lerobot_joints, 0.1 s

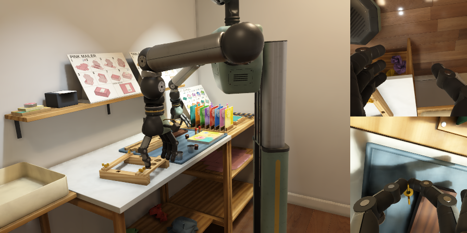R joints 73 80 -118 64 -48 5 -84, 328 -746 52, -4 -16 -99, -96 27 -1, 0, tips 0 -10 144, 23 89 140, 0 6 146, -23 85 142. L joints 108 85 -113 122 -84 -2 -8, 376 432 237, 0 0 -100, 70 71 0, 66, tips 0 43 145, 23 -41 147, 0 -41 147, -23 -41 147. Torso joints 856. Base. Camera 291 1284 560, 3 -98 -21, -100 -1 -6
{"right_j1.pos": 73.1, "right_j2.pos": 80.3, "right_j3.pos": -117.6, "right_j4.pos": 64.0, "right_j5.pos": -48.4, "right_j6.pos": 5.4, "right_j7.pos": -84.3, "right_grip.pos": 0, "right_thumb_x.pos": 0.0, "right_thumb_y.pos": -9.9, "right_thumb_z.pos": 144.1, "right_index_x.pos": 23.0, "right_index_y.pos": 88.9, "right_index_z.pos": 140.0, "right_middle_x.pos": 0.0, "right_middle_y.pos": 6.1, "right_middle_z.pos": 145.8, "right_ring_x.pos": -23.0, "right_ring_y.pos": 85.3, "right_ring_z.pos": 141.5, "left_j1.pos": 107.6, "left_j2.pos": 84.5, "left_j3.pos": -113.2, "left_j4.pos": 122.0, "left_j5.pos": -84.2, "left_j6.pos": -1.7, "left_j7.pos": -7.6, "left_grip.pos": 52, "left_thumb_x.pos": 0.0, "left_thumb_y.pos": 42.6, "left_thumb_z.pos": 144.7, "left_index_x.pos": 23.0, "left_index_y.pos": -40.8, "left_index_z.pos": 146.6, "left_middle_x.pos": 0.0, "left_middle_y.pos": -40.8, "left_middle_z.pos": 146.6, "left_ring_x.pos": -23.0, "left_ring_y.pos": -40.7, "left_ring_z.pos": 146.8, "t1.pos": 855.6, "forward.pos": 0.0, "left.pos": 0.0, "turn_left.pos": 0.0}

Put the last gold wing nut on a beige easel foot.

{"right_j1.pos": 78.0, "right_j2.pos": 84.6, "right_j3.pos": -114.2, "right_j4.pos": 71.9, "right_j5.pos": -56.2, "right_j6.pos": -0.2, "right_j7.pos": -80.5, "right_grip.pos": 0, "right_thumb_x.pos": 0.0, "right_thumb_y.pos": -3.0, "right_thumb_z.pos": 141.1, "right_index_x.pos": 23.0, "right_index_y.pos": 86.2, "right_index_z.pos": 141.1, "right_middle_x.pos": 0.0, "right_middle_y.pos": -4.8, "right_middle_z.pos": 140.5, "right_ring_x.pos": -23.0, "right_ring_y.pos": 80.3, "right_ring_z.pos": 144.0, "left_j1.pos": 107.5, "left_j2.pos": 84.5, "left_j3.pos": -113.2, "left_j4.pos": 121.9, "left_j5.pos": -84.2, "left_j6.pos": -1.6, "left_j7.pos": -7.7, "left_grip.pos": 52, "left_thumb_x.pos": 0.0, "left_thumb_y.pos": 43.0, "left_thumb_z.pos": 144.7, "left_index_x.pos": 23.0, "left_index_y.pos": -41.1, "left_index_z.pos": 146.6, "left_middle_x.pos": 0.0, "left_middle_y.pos": -41.1, "left_middle_z.pos": 146.7, "left_ring_x.pos": -23.0, "left_ring_y.pos": -41.0, "left_ring_z.pos": 146.8, "t1.pos": 855.5, "forward.pos": 0.0, "left.pos": 0.0, "turn_left.pos": 0.0}
